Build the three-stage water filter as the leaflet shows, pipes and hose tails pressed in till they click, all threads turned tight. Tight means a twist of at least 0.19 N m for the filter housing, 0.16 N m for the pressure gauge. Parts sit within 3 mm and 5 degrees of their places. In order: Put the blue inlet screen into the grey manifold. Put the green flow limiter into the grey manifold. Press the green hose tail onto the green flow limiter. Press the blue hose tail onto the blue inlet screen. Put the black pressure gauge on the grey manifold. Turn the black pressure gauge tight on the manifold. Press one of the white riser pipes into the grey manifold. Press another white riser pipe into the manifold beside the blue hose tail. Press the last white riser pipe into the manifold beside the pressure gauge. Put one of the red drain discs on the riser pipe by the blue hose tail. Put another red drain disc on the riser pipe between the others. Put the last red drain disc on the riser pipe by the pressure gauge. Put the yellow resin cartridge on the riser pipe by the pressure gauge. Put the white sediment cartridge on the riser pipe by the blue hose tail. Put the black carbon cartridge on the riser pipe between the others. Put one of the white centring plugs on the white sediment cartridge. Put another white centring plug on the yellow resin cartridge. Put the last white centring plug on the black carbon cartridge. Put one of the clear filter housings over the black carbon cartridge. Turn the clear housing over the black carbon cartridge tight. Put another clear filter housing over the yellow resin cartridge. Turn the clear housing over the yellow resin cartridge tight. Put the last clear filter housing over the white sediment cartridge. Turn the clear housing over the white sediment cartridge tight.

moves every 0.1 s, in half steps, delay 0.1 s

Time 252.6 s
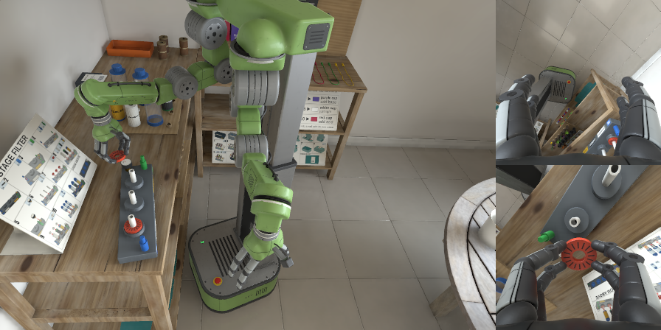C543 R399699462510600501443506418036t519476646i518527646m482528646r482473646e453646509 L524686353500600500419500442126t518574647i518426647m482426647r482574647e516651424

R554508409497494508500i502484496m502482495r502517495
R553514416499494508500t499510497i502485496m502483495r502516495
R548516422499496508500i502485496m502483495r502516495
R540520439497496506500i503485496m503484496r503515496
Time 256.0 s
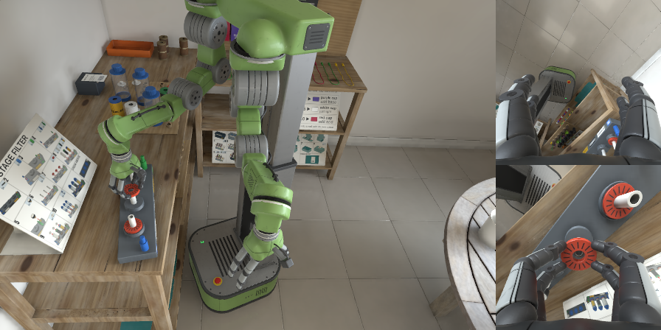C543 R416711434500600500447500415035t519475646i518527646m482528646r482472646e458651499 L524686353500600500419500442126t518574647i518426647m482426647r482574647e516651424

R500508504i504484495m504481494r504518495
R502508504i504484495m504481494r504518495
R502506502i504484495m504481494r504518495
Ri504484495m504481494r504518495
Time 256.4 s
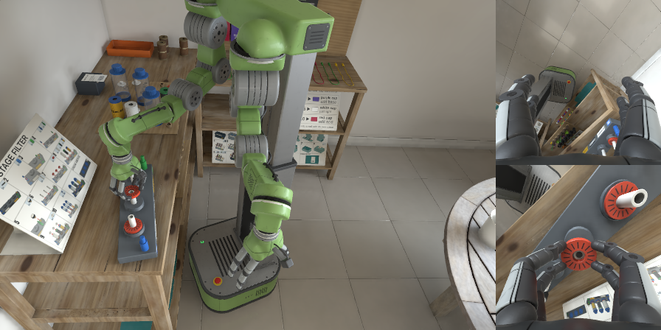C543 R416713434500600500447500415035t519475646i518527646m482528646r482472646e458652499 L524686353500600500419500442126t518574647i518426647m482426647r482574647e516651424

Ri504484495m504481494r504518495
Ri504484495m504481494r504518495
Ri504484495m504481494r504518495
Ri504484495m504481494r504518495
R500502504i504484495m504481494r504518495
R500510504i504484495m504481494r504518495
R500518502i504484495m504481494r504518495
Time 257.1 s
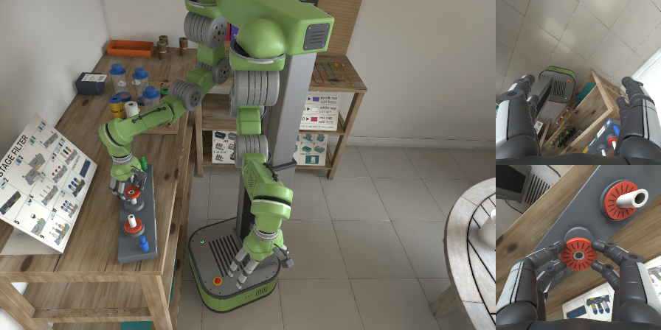C543 R416713434500600500447500415035t519475646i518527646m482528646r482472646e458653499 L524686353500600500419500442126t518574647i518426647m482426647r482574647e516651424

R500524502i504484495m504481494r504518495
R502530504i504484495m504481494r504518495
R502534504i504484495m504481494r504518495
R502532504i504484495m504481494r504518495
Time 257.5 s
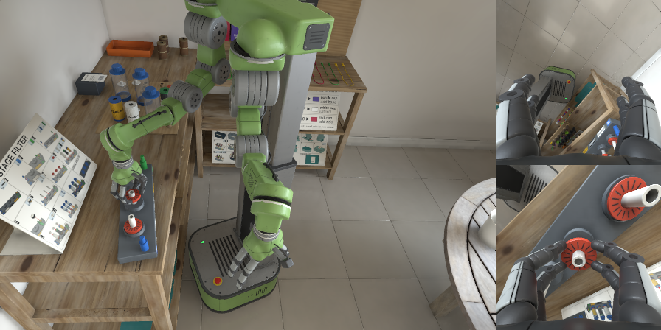C543 R416720434500600500447500415035t519475646i518527646m482528646r482472646e458655499 L524686353500600500419500442126t518574647i518426647m482426647r482574647e516651424

R502524502i504484495m504481494r504518495
R500514502i504484495m504481494r504518495
R500508504i504484495m504481494r504518495
Ri504484495m504481494r504518495
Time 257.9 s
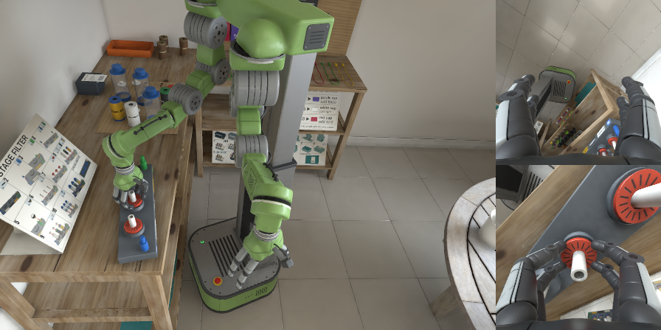C543 R416724434500600500447500415035t519475646i518527646m482528646r482472646e458657499 L524686353500600500419500442126t518574647i518426647m482426647r482574647e516651424

R502500502i504484495m504481494r504518495
Ri504484495m504481494r504518495
Ri504484495m504481494r504518495
Ri504484495m504481494r504518495
Rt499506499i502492498m502490498r502509498
Rt500501500i500499500m500499500r500501500
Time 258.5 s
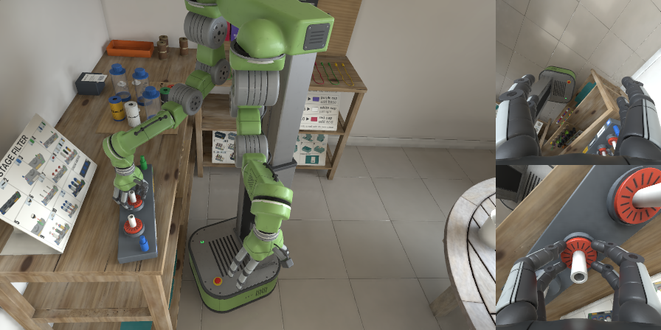C543 R416725434500600500447500415036t519475646i518527646m482528646r482472646e458657499 L524686353500600500419500442126t518574647i518426647m482426647r482574647e516651424

Rt500499500i500501500m500501500r500499500
Rt500499500i500501500m500501500r500499500
Rt500498500i500502500m500502500r500498500
Rt500498500i500502500m500502500r500498500
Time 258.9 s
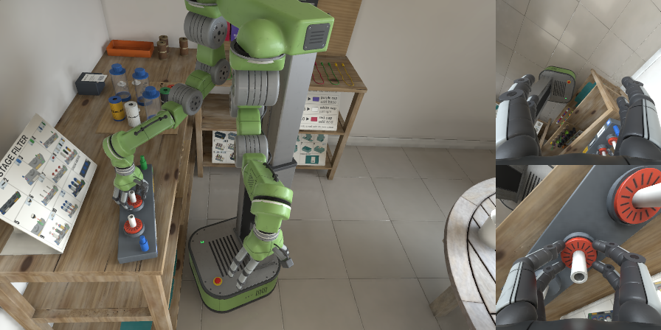C543 R416725434500600500447500415040t519473647i518529646m482530646r482470646e458657499 L524686353500600500419500442126t518574647i518426647m482426647r482574647e516651424

Rt500493500i500506500m500505500r500495500
Rt499493499i500506500m500506500r500494500
Rt499495500i500503501m500503501r500497501
Rt500499500m500500501r500500501
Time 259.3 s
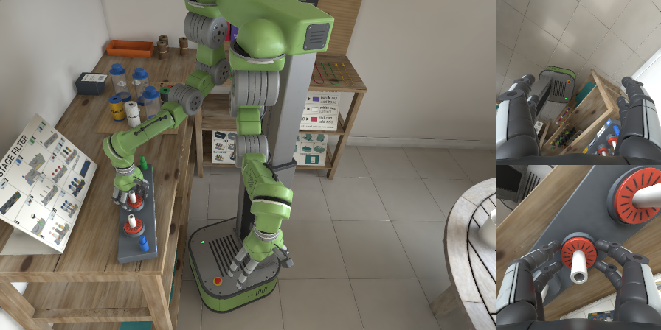C543 R416725434500600500447500415053t518466646i518534647m482535647r482465647e458657499 L524686353500600500419500442126t518574647i518426647m482426647r482574647e516651424

Rm500498500
Rr500501500
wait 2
R500488504
R500474504
R500460502
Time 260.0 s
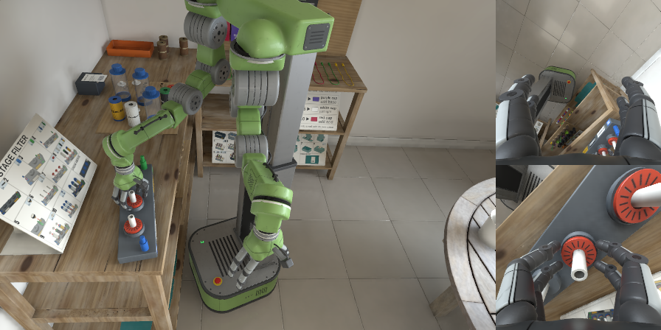C543 R416722434500600500448500415052t519466646i518534647m482534646r482466647e458656499 L524686353500600500419500442126t518574647i518426647m482426647r482574647e516651424

R502450504
R502442504
R501444506t500497500i500503500m500503500r500497500
R493456525t500494500i500506500m500506500r500494500
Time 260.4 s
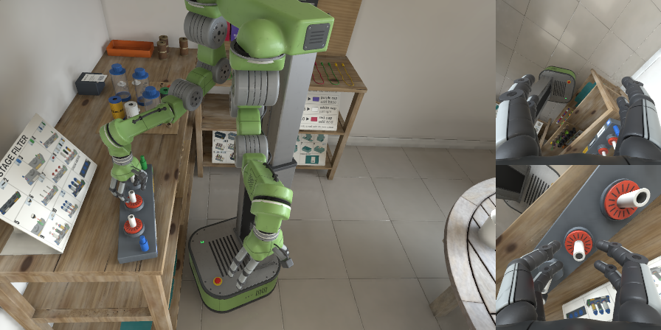C543 R416712434500600500448500415052t519466646i518534647m482534646r482466647e458652499 L524686353500600500419500442126t518574647i518426647m482426647r482574647e516651424

R483468550e505500526
R476480571500498500500e508516537
R470490588500496500500e511518543
R466492594e511520541 Le500498500
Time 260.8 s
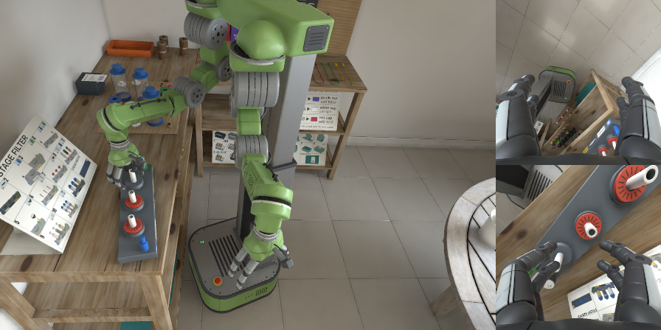C543 R411706448500600499449499414063t519461646i518540647m482539646r482460647e460653507 L524686353500600500419500442126t518574647i518426647m482426647r482574647e516651424

R468492592502498500500e510514537
R471494586502498500500e512506533
R476496577502498500500e511506527
R483498564
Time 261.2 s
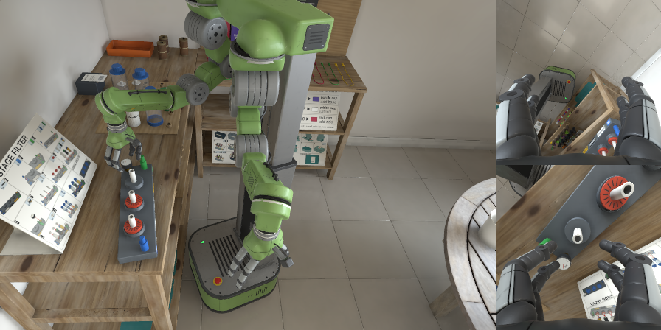C543 R404704466500600499450499413064t519460646i518540647m482539646r482460647e463656515 L524686353500600500419500442126t518574647i518426647m482426647r482574647e516651424

R488498552
R492498535
R496500521
hold
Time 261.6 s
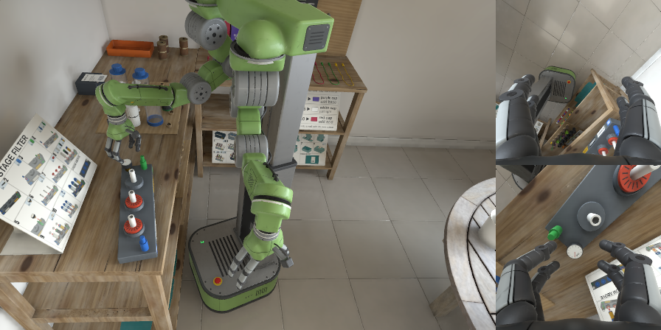C543 R402704474500600500450500413064t519460646i518540647m482539646r482460647e464656517 L524686353500600500419500442126t518574647i518426647m482426647r482574647e516651424

R500498504
hold
hold
B500499499
B500499491
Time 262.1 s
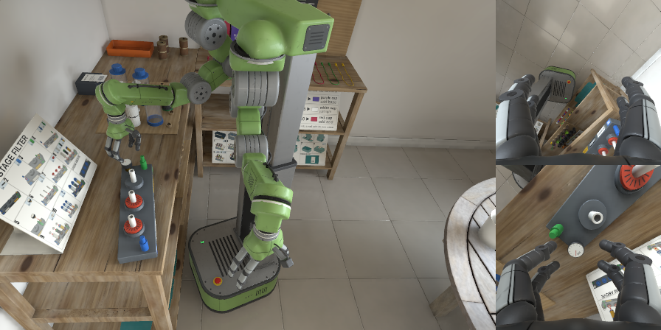C543 R402704475500600500450500413064t519460646i518540647m482539646r482460647e464656518 L524686353500600500419500442126t518574647i518426647m482426647r482574647e516651424

B500500476
B500501460
R500500502 B500500447
B500500438
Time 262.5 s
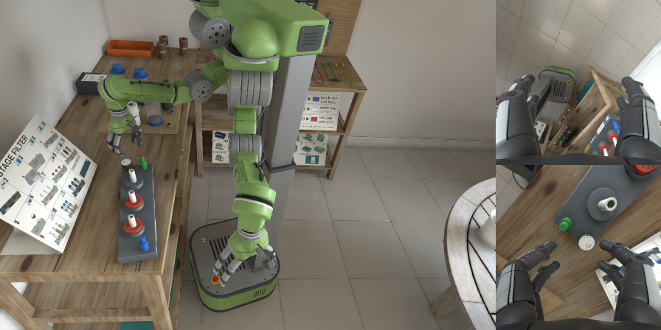C543 R401704487500600500441500419064t519460646i518540647m482539646r482460647e468656523 L509686352500600500413500451126t518574647i518426647m482426647r482574647e509651424

B500500433
B500500433
B500500438
B500500448
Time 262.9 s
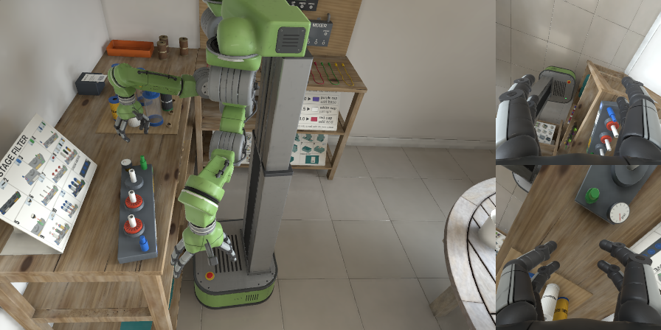C543 R402704507500600500427500431064t519460646i518540647m482539646r482460647e474656529 L485686355500600500405500468126t518574647i518426647m482426647r482574647e499651426

B500500462
B500500479
B500496493
B500486500
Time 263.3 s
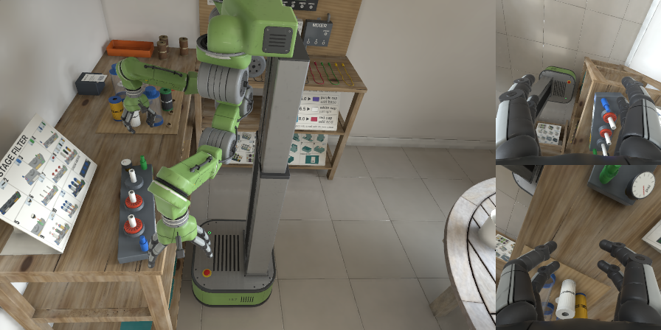C543 R405704518500600500421500439064t519460646i518540647m482539646r482460647e479656534 L472686359500600500403500477126t518574647i518426647m482426647r482574647e492651428

B500474501
B500469500
B500474500
hold
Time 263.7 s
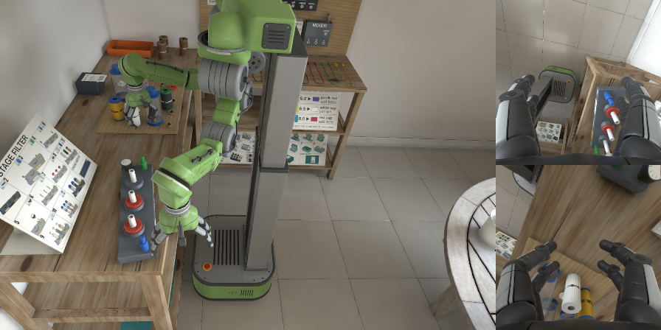C543 R404704528500600500421500438064t519460646i518540647m482539646r482460647e479656543 L472686369500600500403500477126t518574647i518426647m482426647r482574647e492651438

hold
hold
hold
hold
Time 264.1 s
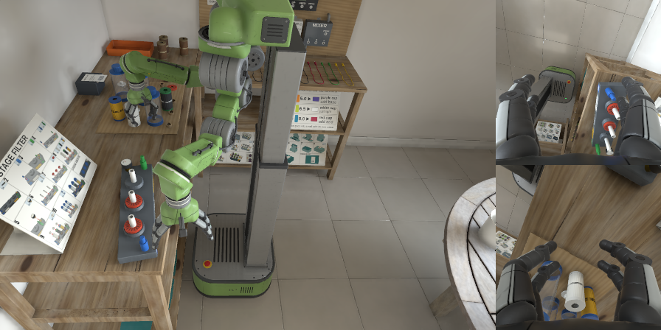C543 R404704528500600501421500438064t519460646i518540647m482539646r482460647e478656546 L472687369500600501403500477126t518574647i518426647m482426647r482574647e491651439

hold
hold
hold
hold
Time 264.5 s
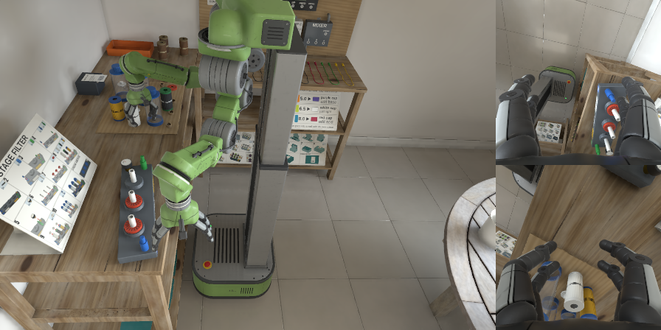C543 R404704531500600500421500439064t519460646i518540647m482539646r482460647e478656546 L472686372500600500403500477126t518574647i518426647m482426647r482574647e491651440

hold
R493494504 L502502495
R484490520
R468482542497500499500
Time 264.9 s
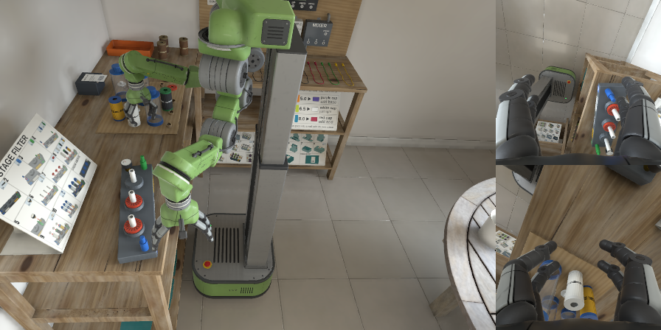C543 R402703532500600500421500439064t519460646i518540647m482539646r482460647e477655546 L472686370500600500403500477126t518574647i518426647m482426647r482574647e491651440

R454476561e454494507
R443470576496500500500
R442468582
R446466584498498501500
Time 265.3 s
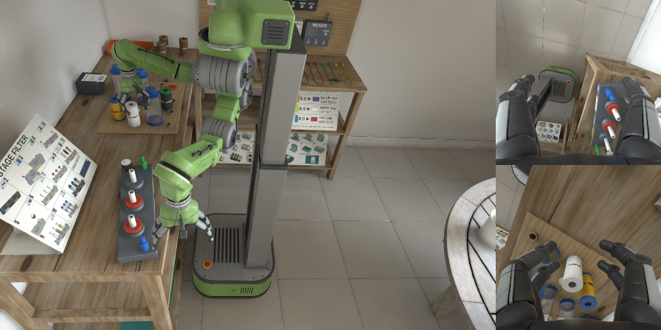C543 R390697547501600497421499438064t519460646i518540647m482539646r482460647e465652549 L472686371500600500403500477126t518574647i518426647m482426647r482574647e491651440

R452466588498498501500
R463466591498500501500
R473468597
R486470601
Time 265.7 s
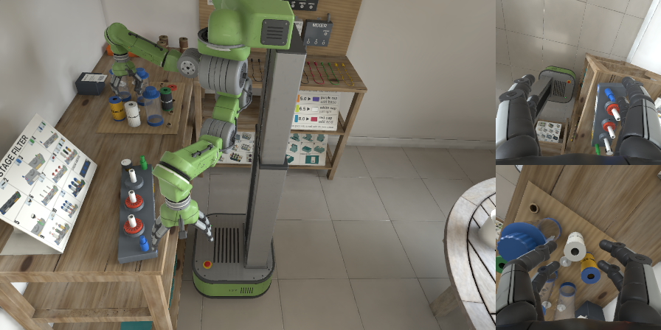C543 R382691564501600495422498438064t519460646i518540647m482539646r482460647e456648554 L472686371500600500403500477126t518574647i518426647m482426647r482574647e491651440

R499472603500500500500
R511476603
R520478603
R529482600e504482537
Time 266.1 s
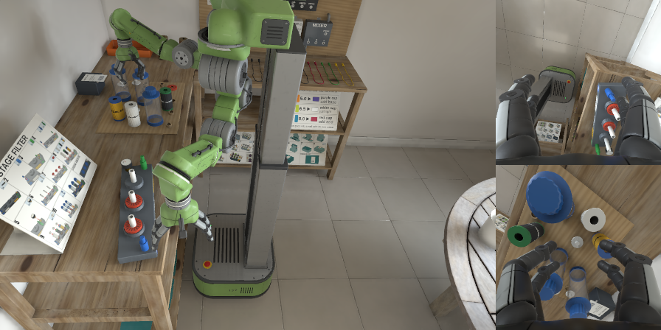C543 R382685589502600494422498438064t519460646i518540647m482539646r482460647e450642565 L472686371500600500403500477126t518574647i518426647m482426647r482574647e491651440

R536486599504500503500e510480535 Le500502500
R539490597
R542494598504500503500
R543500597 L502500499
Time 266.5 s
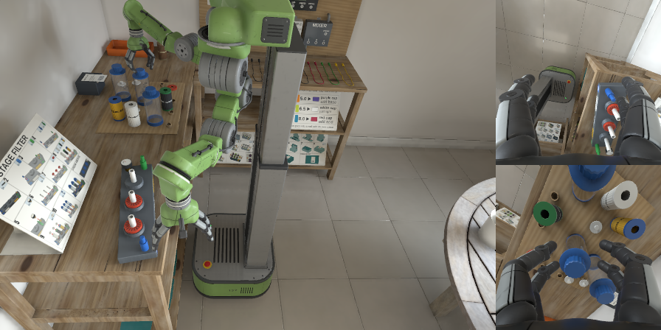C543 R389683608500600495422497438064t519460646i518540647m482539646r482460647e452639571 L472686371500600500403500477126t518574647i518426647m482426647r482574647e491651440

R544506594505500502500
R546516593505498502500
R547524591
R544536585505498502500
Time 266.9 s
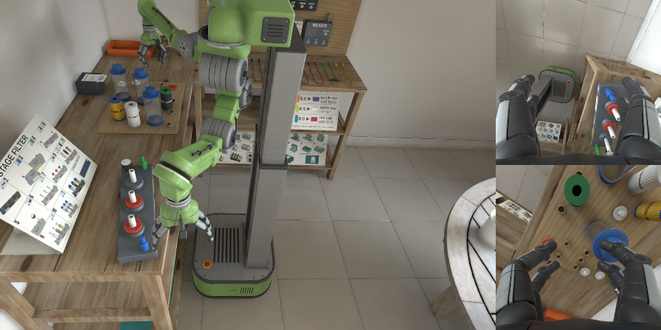C543 R399686632499600497422498437064t519460646i518540647m482539646r482460647e454642582 L472686371500600500403500477126t518574647i518426647m482426647r482574647e491651440

R542550582505496502500e508540536
R537562573504494500500
R531572565504494500500
R526580556504494500500
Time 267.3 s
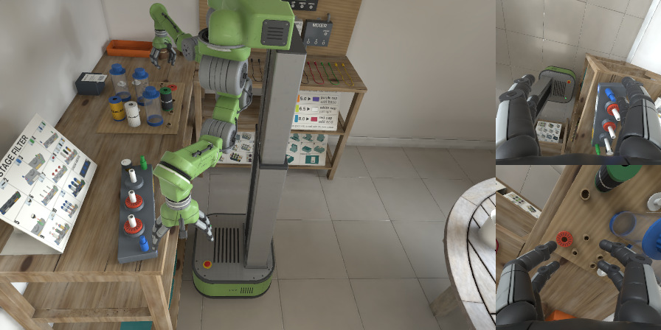C543 R406698647499600499425499434064t519460646i518540647m482539646r482460647e456648589 L472686371500600500403500477126t518574647i518426647m482426647r482574647e491651440

R523590547
R516588534503496501500
R512584523503496501500
R507570512
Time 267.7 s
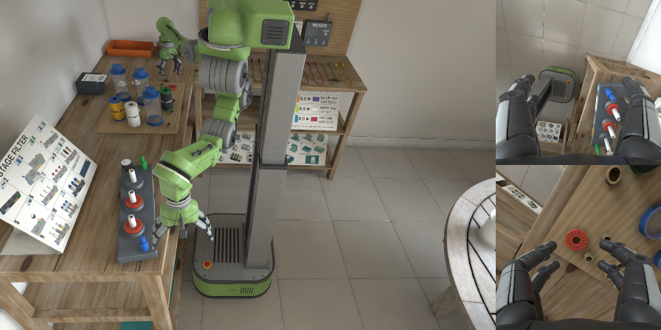C543 R411719658500600499427499432064t519460646i518540647m482539646r482460647e456654596 L472686371500600500403500477126t518574647i518426647m482426647r482574647e491651440

R503556505
R503536501
R501520497503498501500
R501508497
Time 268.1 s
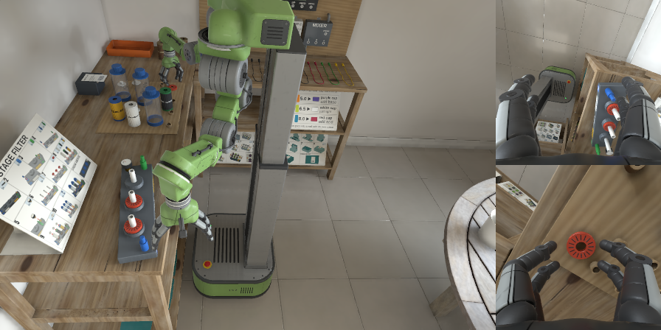C543 R411728659500600500428500431064t519460646i518540647m482539646r482460647e456656597 L472686371500600500403500477126t518574647i518426647m482426647r482574647e491651440

R501504497
R501500497
hold
hold
hold
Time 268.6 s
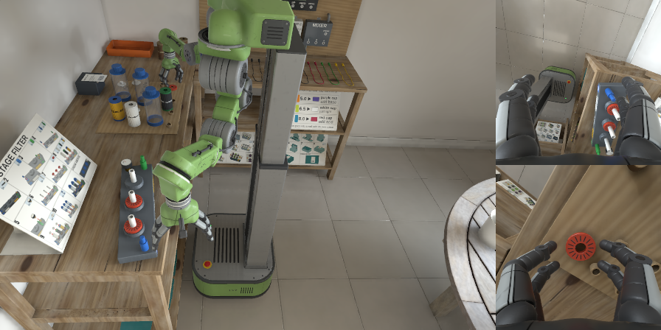C543 R411729659500600500428500431064t519460646i518540647m482539646r482460647e456657596 L472686371500600500403500477126t518574647i518426647m482426647r482574647e491651440

hold
hold
hold
R502498495
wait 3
